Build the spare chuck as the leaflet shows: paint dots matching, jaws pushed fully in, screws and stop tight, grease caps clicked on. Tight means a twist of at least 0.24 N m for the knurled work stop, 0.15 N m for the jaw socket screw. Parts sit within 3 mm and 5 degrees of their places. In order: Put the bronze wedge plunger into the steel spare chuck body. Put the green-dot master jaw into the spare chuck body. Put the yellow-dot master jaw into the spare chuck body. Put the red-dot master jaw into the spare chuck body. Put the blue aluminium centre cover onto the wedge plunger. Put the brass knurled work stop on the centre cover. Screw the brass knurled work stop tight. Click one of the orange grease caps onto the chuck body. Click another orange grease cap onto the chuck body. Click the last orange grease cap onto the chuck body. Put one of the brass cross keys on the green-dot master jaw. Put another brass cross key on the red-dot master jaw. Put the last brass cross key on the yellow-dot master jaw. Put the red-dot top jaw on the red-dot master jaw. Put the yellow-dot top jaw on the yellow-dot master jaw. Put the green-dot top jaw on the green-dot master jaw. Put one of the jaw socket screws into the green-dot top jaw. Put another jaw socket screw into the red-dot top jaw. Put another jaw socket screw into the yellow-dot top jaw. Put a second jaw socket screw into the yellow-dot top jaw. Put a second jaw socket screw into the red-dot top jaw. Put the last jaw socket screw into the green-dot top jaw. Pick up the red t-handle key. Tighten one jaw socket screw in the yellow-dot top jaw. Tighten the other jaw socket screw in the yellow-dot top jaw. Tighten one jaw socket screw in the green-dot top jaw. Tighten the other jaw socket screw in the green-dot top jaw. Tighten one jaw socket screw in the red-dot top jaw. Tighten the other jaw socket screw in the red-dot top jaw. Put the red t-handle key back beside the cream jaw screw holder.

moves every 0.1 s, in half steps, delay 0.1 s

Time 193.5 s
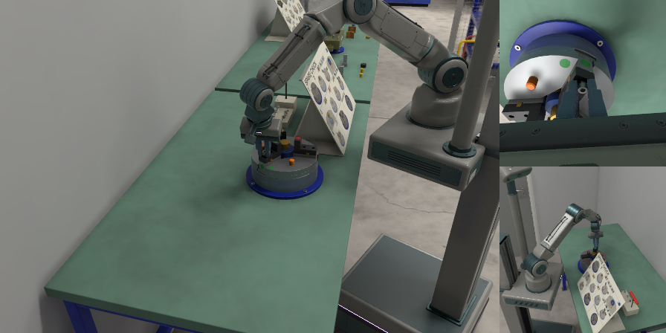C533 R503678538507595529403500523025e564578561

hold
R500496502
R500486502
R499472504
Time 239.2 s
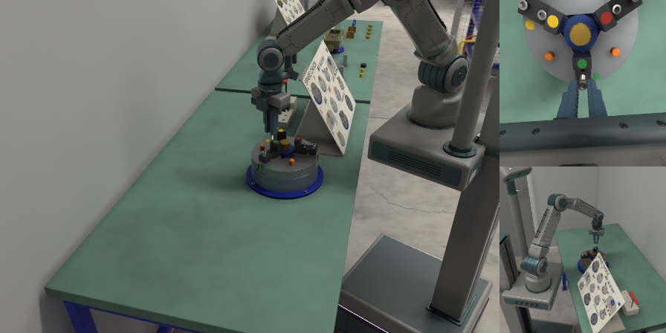C533 R508667542500600501570500429012e583563547

R500534500
R502516500
R502506500500502500500
hold
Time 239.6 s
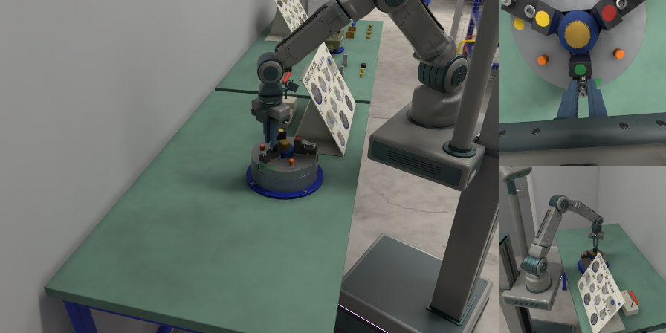C533 R508672542500600500570500429012e581564547

hold
R500504502
R498510501
R498512501
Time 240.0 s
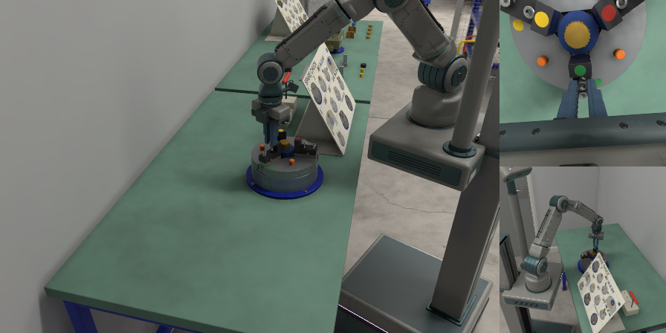C533 R508673542500600500570500428012e581565546

R498510501
R500510500
R502508500
R502506500
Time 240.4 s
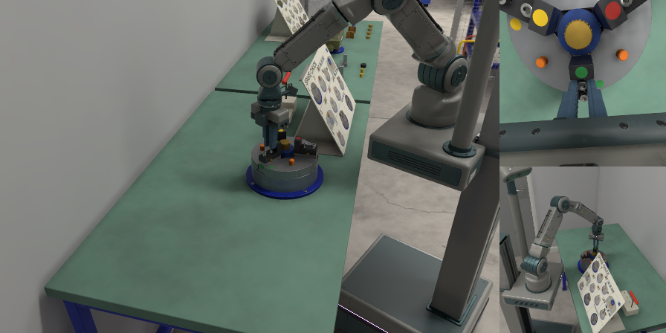C533 R508675542500600500570500428012e580566546

hold
hold
hold
R500506500
R500512500
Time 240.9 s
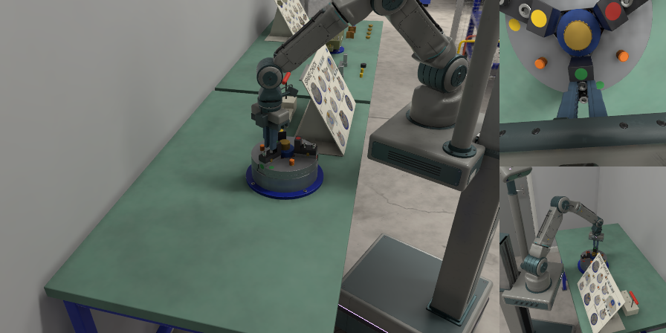C533 R508676542500600500570500428012e580566546

R500516500
R500514500
R500508500
R500504500500500500514
